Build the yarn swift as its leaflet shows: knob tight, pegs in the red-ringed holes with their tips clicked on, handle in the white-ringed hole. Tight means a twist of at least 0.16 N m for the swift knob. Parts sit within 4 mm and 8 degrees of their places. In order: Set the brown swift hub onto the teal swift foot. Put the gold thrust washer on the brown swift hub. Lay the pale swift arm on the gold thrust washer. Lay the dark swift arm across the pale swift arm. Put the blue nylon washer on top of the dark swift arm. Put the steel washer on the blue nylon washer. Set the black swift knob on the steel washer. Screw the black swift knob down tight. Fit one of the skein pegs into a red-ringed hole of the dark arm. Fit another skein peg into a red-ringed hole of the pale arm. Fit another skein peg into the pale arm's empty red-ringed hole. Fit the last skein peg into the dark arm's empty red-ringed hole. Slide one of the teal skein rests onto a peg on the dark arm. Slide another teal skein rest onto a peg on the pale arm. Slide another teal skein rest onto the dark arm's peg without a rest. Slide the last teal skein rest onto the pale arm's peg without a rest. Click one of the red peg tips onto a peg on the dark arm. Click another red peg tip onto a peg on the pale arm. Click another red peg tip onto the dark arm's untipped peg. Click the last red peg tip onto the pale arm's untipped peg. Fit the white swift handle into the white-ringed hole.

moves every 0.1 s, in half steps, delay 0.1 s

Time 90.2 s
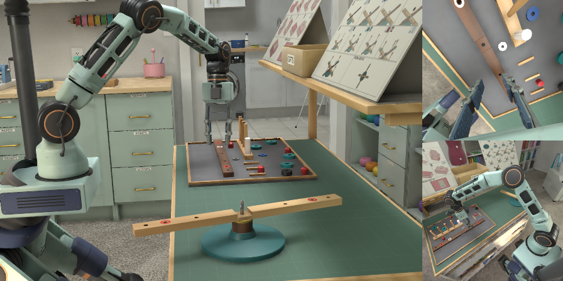C512 R504592658497599484599501488046e458493602

R509532601499478498500e527564570
R509534597499478498500e523568567
R508532577500482500500
R505524554500488500500
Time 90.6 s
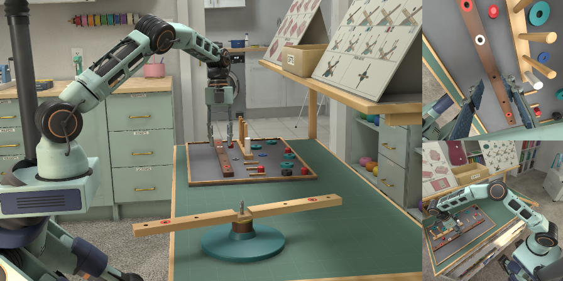C512 R505598677499598482600501503047e462505614

R504510525
hold
hold
R501500497502500499500
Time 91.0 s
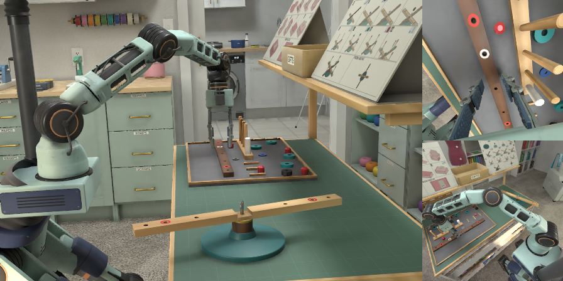C512 R505600681500598482600501506047e463511620

hold
hold
R500512500
R500526500500498500500
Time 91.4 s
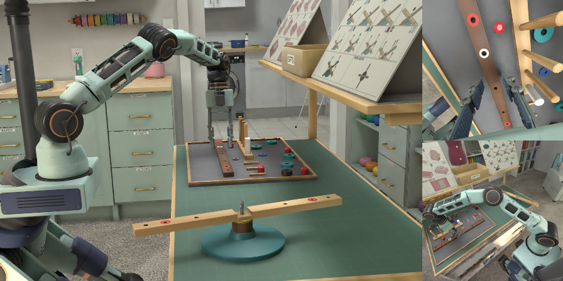C512 R505601681500599483600501506047e463510619

R500530500
R500522500
R500512500
hold
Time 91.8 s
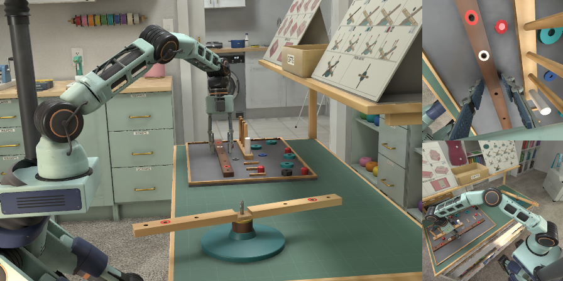C512 R505606681500599483600501507047e464512620

hold
R500500500500500500472
hold
hold
hold
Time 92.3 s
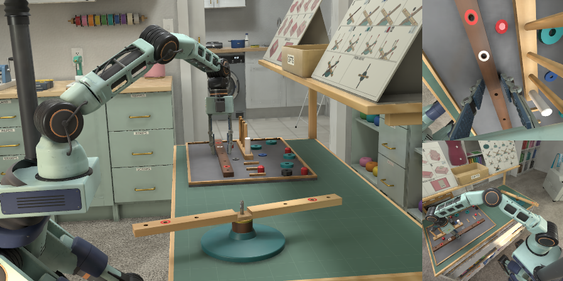C512 R505606681500599483600501507032e464512620

hold
hold
hold
hold
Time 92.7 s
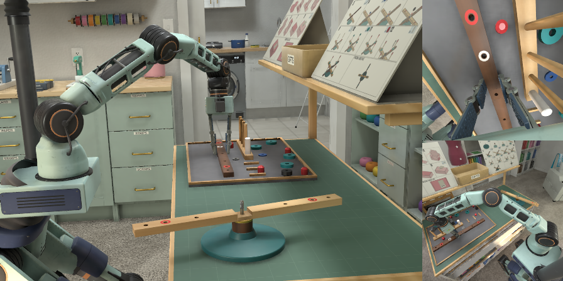C512 R505606681501599483600501507031e464512620

R501482488
R501464475500498500500
R500452446497496499500
R498454418496494500500
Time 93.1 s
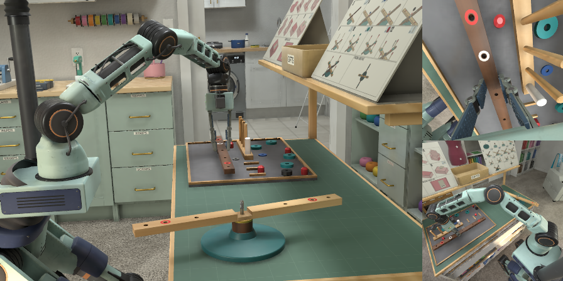C512 R505600675501598482600500509031e462506615

R500458399494494501500e487440430
R500466394494494501500e484448429
R501474392493492499500e477450433
R502476394494492501500
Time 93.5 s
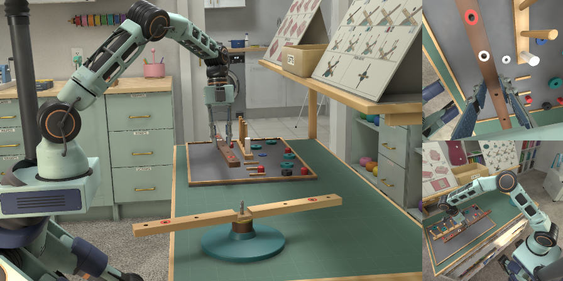C512 R506594656503598480599500513031e459495603

R502478394494494501500
R503478391494496501500
R504480393495496498500
R504480390495494498500
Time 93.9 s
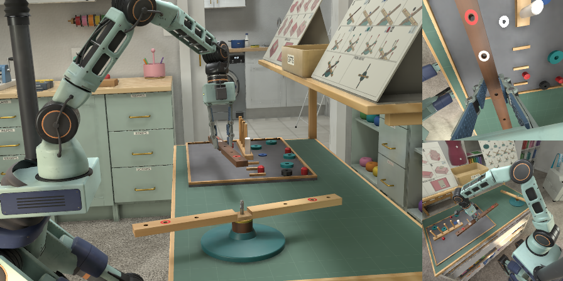C512 R507589629505597477598500519031e450483587

R503480391496494500500e464470451
R504482390496496500500
R505484392496498500500
R504482394496496500500
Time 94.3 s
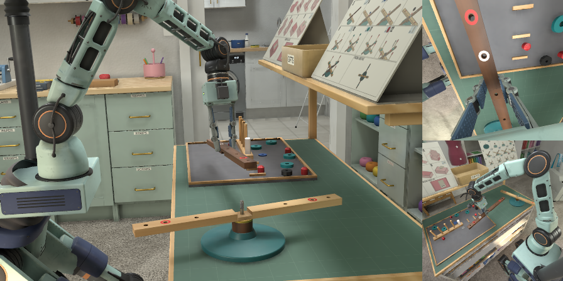C512 R508585609506597475598500522031e443478579

R505482392496496500500
R507482391
R507482391496498500500
R506484389496496500500
